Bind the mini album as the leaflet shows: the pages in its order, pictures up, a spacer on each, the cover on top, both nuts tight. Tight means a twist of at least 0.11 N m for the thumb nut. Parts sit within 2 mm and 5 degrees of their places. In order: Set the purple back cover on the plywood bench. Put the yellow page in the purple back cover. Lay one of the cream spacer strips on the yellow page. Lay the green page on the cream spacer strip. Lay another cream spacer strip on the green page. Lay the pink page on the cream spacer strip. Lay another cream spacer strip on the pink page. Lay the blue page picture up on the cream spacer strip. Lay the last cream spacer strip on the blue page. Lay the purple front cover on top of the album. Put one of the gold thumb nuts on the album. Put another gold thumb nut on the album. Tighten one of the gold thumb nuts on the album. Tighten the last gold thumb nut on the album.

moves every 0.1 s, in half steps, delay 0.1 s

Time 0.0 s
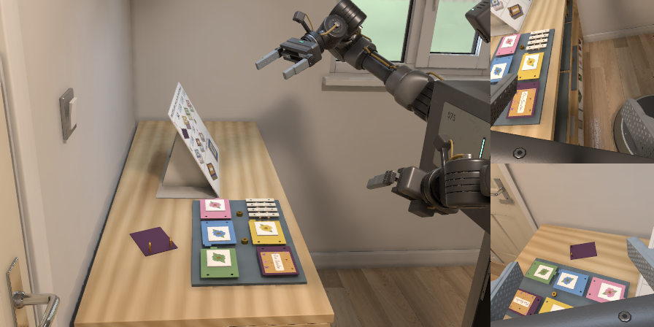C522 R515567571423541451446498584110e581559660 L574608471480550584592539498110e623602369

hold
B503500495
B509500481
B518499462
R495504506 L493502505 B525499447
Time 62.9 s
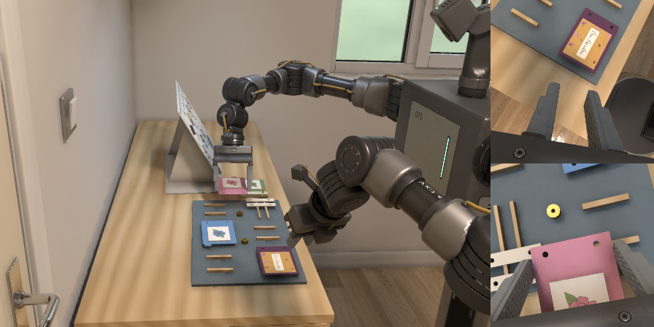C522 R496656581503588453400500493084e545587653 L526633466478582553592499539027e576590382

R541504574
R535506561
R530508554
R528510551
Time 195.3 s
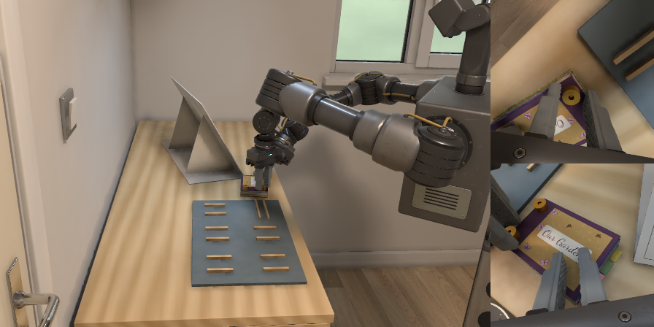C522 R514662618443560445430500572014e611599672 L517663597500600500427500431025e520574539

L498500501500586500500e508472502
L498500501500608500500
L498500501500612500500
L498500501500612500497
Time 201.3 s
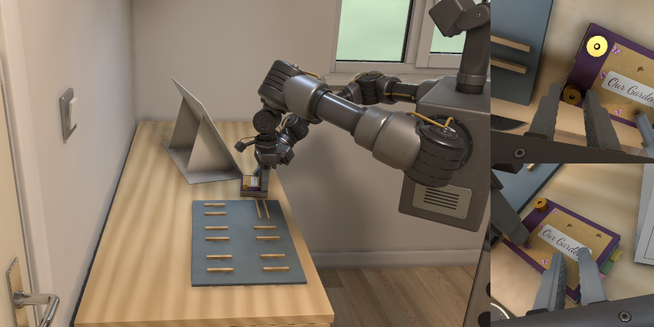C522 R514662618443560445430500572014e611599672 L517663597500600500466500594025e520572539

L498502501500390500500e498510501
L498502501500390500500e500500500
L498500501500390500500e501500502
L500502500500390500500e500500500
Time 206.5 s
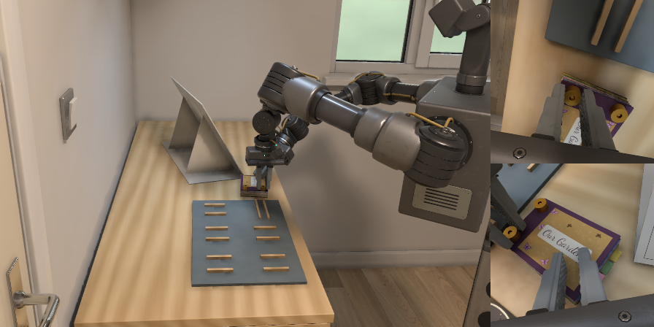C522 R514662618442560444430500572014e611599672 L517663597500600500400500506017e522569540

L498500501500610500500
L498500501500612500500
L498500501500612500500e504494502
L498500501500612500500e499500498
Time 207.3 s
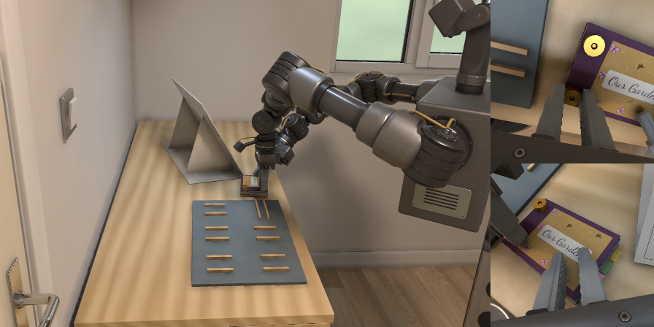C522 R514662618442560444430500572014e611599672 L517663597500600500512500599017e524565541

L498500501500566500500e499500498
L498500501500524500510
L498500501500498500508
L498500501500482500500
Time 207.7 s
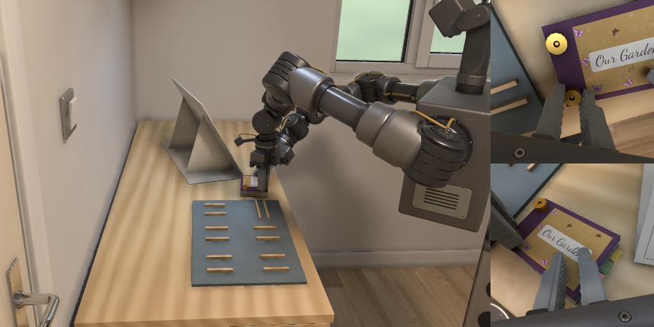C522 R514662618442560444430500572014e611599672 L517663597500600500549500587027e524566541

L500502500500446500500
L497502499500410500500
L498502501500392500500
L497502502500386500500
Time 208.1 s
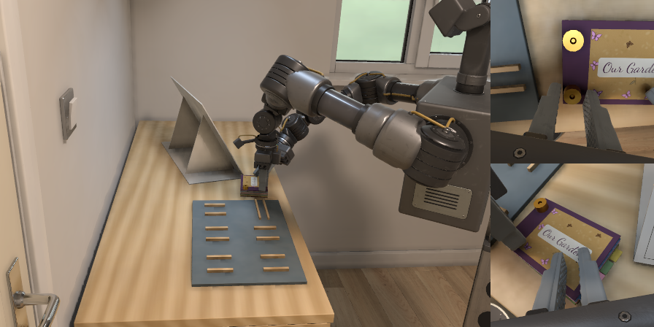C522 R514662618442560444430500572014e611599672 L517663597499600500505500600025e521570540

L498504501499388498500e492522496
L498502501500388500500
L498500501500388500500e496510498
R503516501 L500502500500388500500e498500497
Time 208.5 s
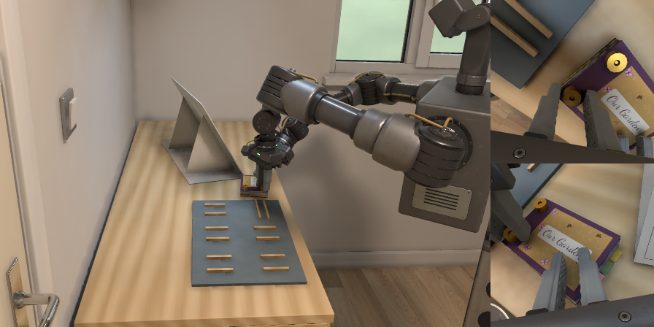C522 R514662618442560444430500572014e611599672 L517663597500600500430500572025e520574539

L497502499500386500500
L498502501500388500500e500502500
L498502501499388498500e501500502
L498500501500388500500e501498502
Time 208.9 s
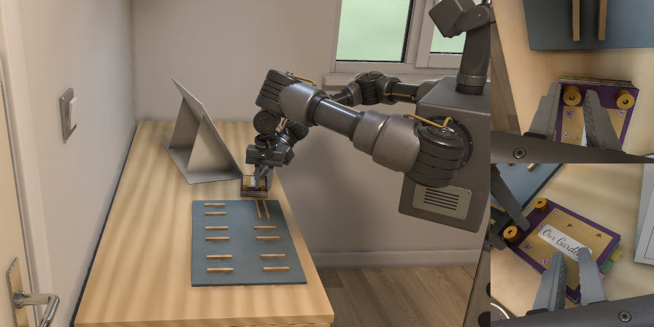C522 R514662618443560444430500572014e611599672 L517663597500600500400500498025e520574539

L500502500500386500500e498508501
L500502500500396500500e499502498
L498502501500434500500
L498500501500474500500
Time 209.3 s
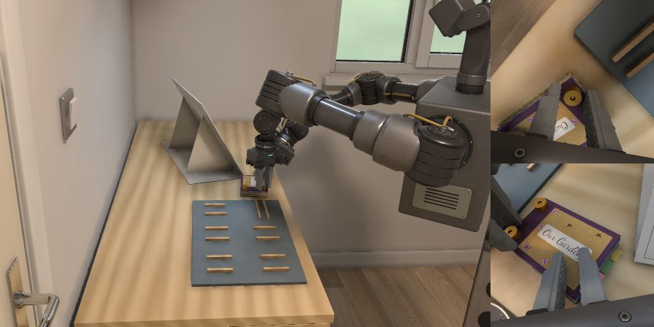C522 R514662618443560445430500572014e611599672 L517663597500600500429500429025e520575539

R503518501
L498502501500500500482
hold
hold
hold
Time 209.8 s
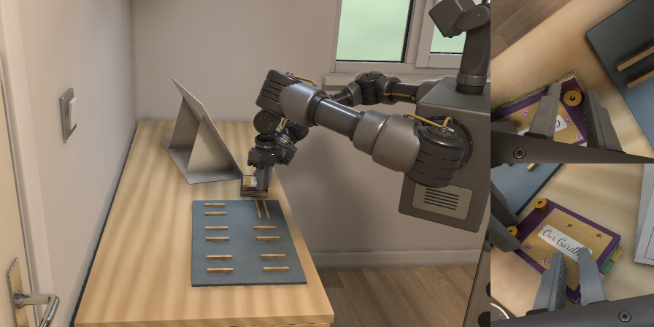C522 R514662618442560444430500572014e611599672 L517663597499600500433500426025e520575539

hold
hold
hold
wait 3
L498500501501534497500
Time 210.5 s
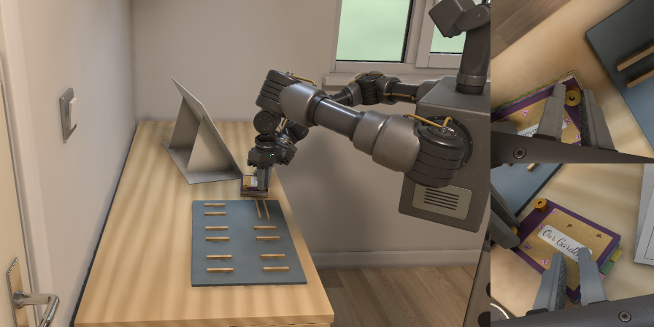C522 R514662618442560444430500572014e611599672 L517663597499600500433499426016e520575539

L498500501499566498500
L498500501500580500500
R503516501 L498500501500580500500e508478504
L498500501500580500500
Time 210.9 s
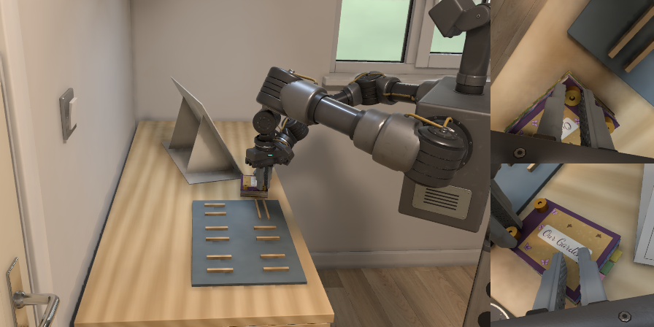C522 R514662618442560444430500572014e611599672 L517663597500600500408500462016e521572540

L498500501500580500500
R503518501 L498500501500580500500e511478505
L498500501500582500500
L498500501500582500500
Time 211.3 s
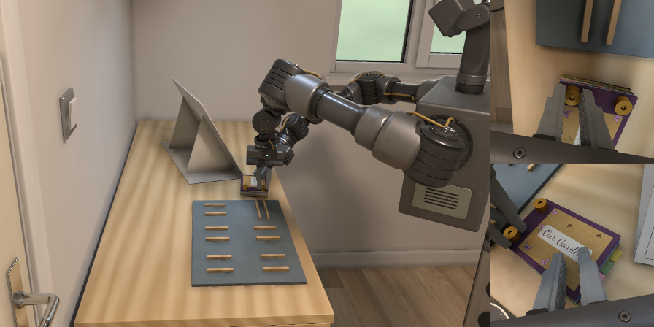C522 R514662618442560444430500572014e611599672 L517663597500600500403500526016e523568540

L498500501500578500500
L498500501500560500500
L498500501500540500500e500500500
L498500501500530500500
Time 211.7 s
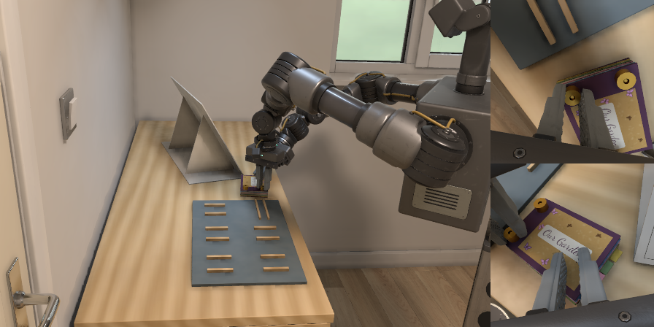C522 R514662618442560444430500572014e612599672 L517663597500600500422500563016e524566541

L498500501500528500500
L498500501500528500500
L498500501500528500500
L498502501500494500500
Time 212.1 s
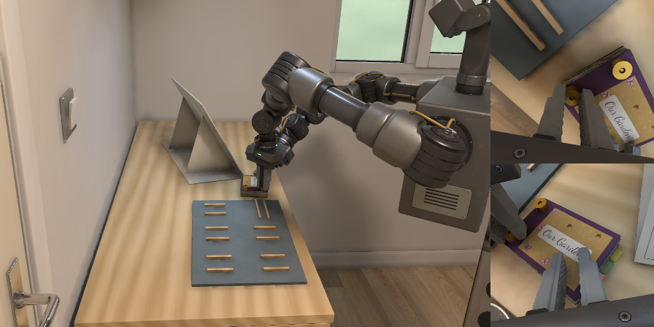C522 R514662618442560444430500572014e612599672 L517663597500600500436500577016e524565541

hold
hold
hold
hold
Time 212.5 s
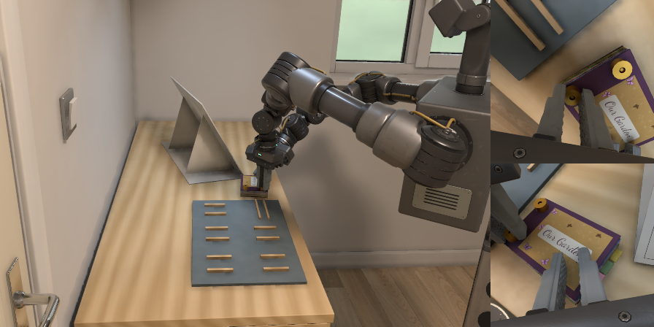C522 R514662618442560444430500572014e612599672 L517663597500600500432500574016e524566541

L498502501500530500500e500500500
L498502501500564500500
L498502501500580500500e500500500
L498502501500580500500
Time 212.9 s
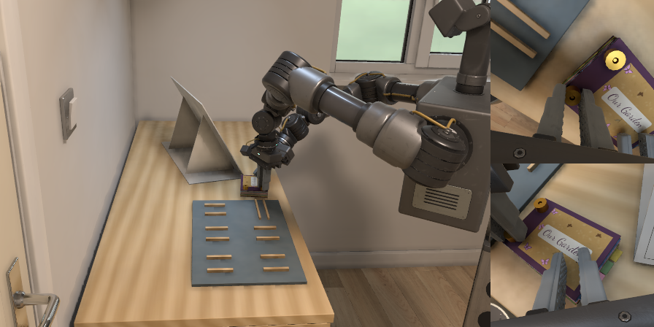C522 R514662618442560444430500572014e612599672 L517663597500600500462500593016e524565541

L498502501499582498500e499502498
L498502501500578500500
L498502501500550500500
L498502501500520500500
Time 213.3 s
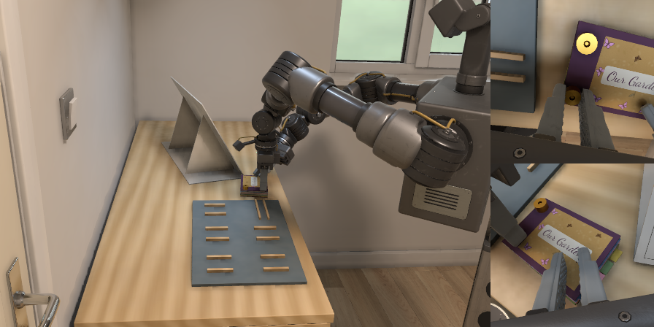C522 R514662618442560444430500572014e612599672 L517663597500600500510500599016e524565541

hold
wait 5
L498502501500502500512
hold
hold
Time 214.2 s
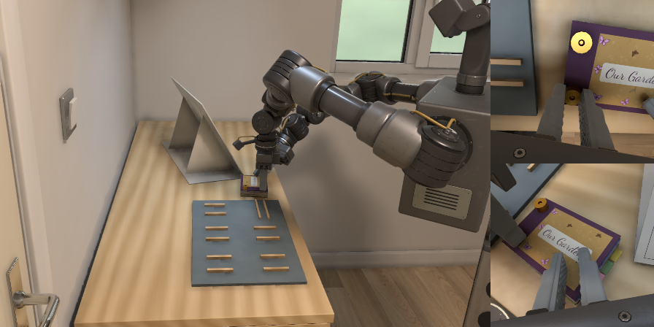C522 R514662618442560444430500572014e612599672 L517663597500600500512500599016e524565541

hold
hold
hold
R503504501 L498490501
R503480501 L498466501
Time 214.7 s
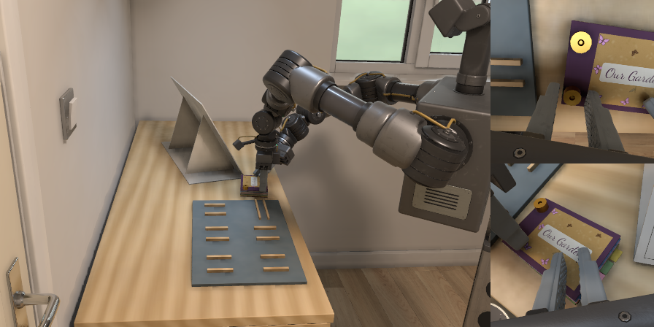C522 R514662618443561445430500572014e612598672 L517663597500600500513500599028e524564541

R508454509501500497540 L494450502504502502522
R524436525502500499540 L488448504512508506500
R542432539502500499540 L482456505520514511500
R554436550500500500540 L477468509525518515500
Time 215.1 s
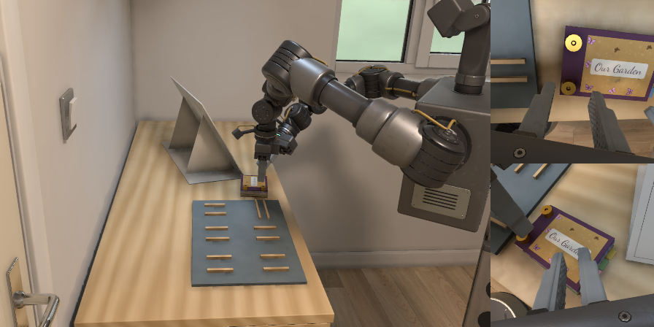C522 R519651623443562445431500572028e618591676 L514653598496600508518493598050e523557535

R553446551500500500532 L474478511527520515500
R541458542 L475480513527520515500
R525474526 L475480510527518515500
L475480510527518515500
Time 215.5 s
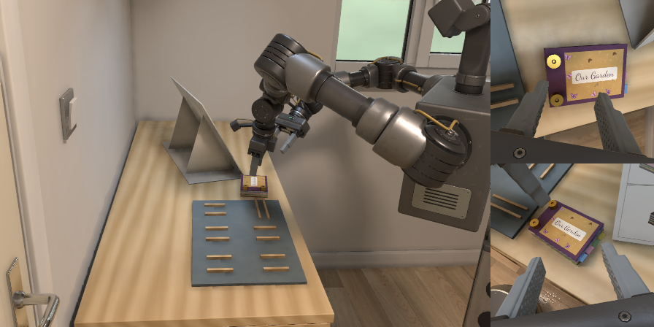C522 R528642632443562445431500572060e629585681 L509648601487595528533477591050e517553525

L474480511529520517500
L475480513529520517500
L475482513527518515500
L474482515527520515500
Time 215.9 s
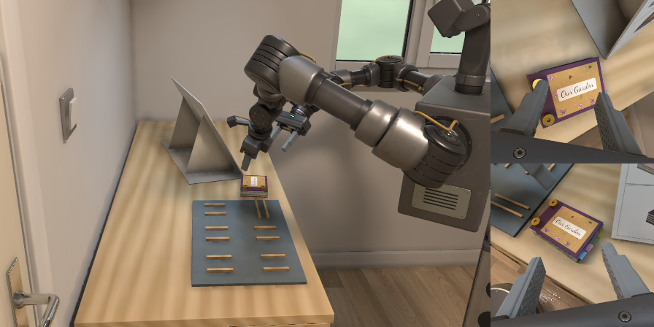C522 R528642632443562445431500572060e629585681 L504644603482585549549464580050e511554515

L474482518527520515500
R500500500 L474482518527520515500
L474482518529520517500
L473482521529520517500
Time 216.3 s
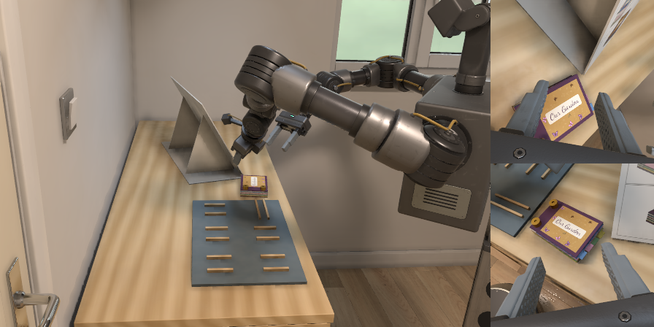C522 R528642632443562445431500572060e629585681 L498640607482572567564457563050e506559506

L474484523529520514500e473554461
L471482525530520516500e473560458
L472484522529518517500e479556466
L474482523527518515500
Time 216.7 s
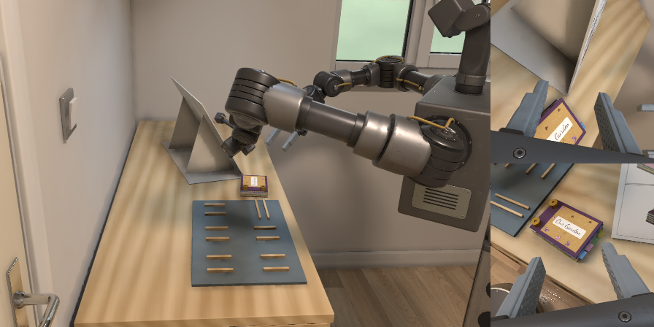C522 R528642632443562445431500572060e629585681 L493636612486555583577454544050e501570499

L479484519522516511500
L483488514518512509500
L491494508512506506500
hold
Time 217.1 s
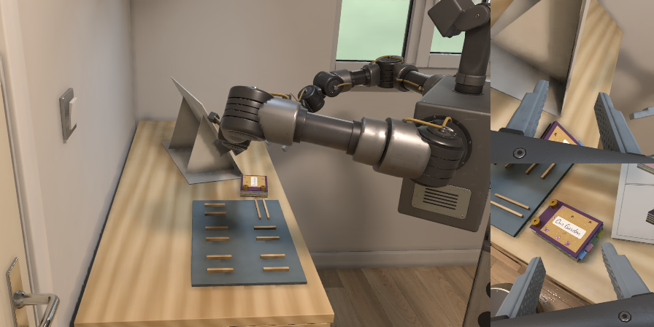C522 R528642632443562445431500572060e629585681 L489634616490543590583454531050e499576496

hold
hold
L500500500
hold
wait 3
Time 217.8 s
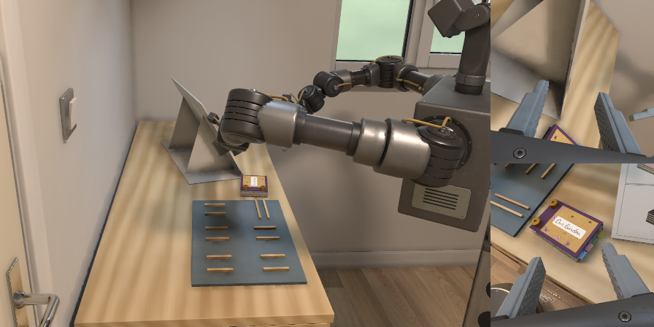C522 R528642632443562445431500572060e629585681 L489634616490542590583454531050e499577496

hold
L502498499
hold
L502498499
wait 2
L495510518502502496480
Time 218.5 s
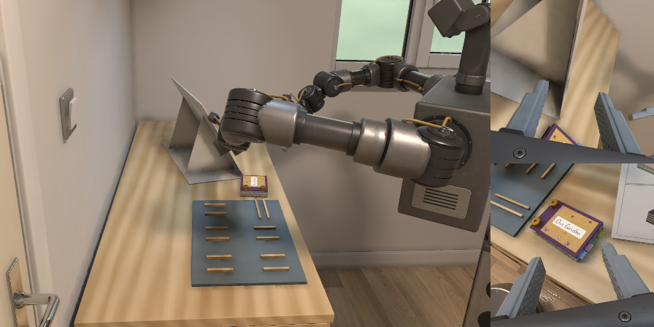C522 R528642632443562445431500572060e629585681 L489634616490542590583454531050e499576496

L491520536503502493500
L492526545503500493500
L492522545503500493500
L495520542
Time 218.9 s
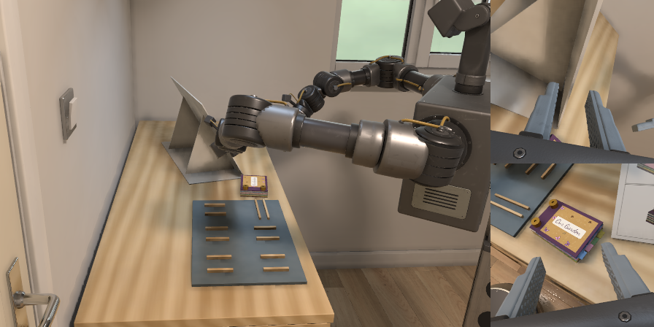C522 R528642632443562445431500572060e629585681 L487639625493541591581449529030e500583504

L496516537
L497516534
L497512531
L499508520
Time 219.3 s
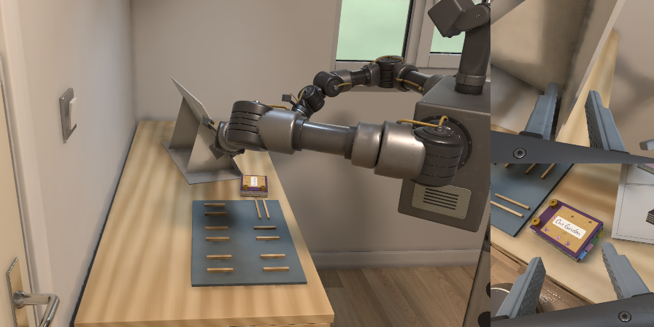C522 R528642632443562445431500572060e629585681 L487642632493541591581449529030e502587512

hold
hold
L501498497500498500470
hold
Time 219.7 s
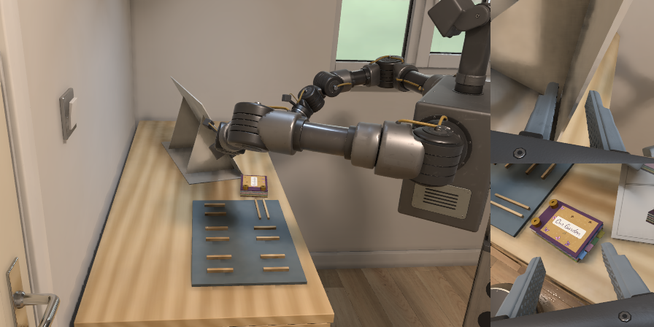C522 R528641632443562445431500572060e629585681 L487642632493541591581449529030e503587512

hold
hold
hold
hold
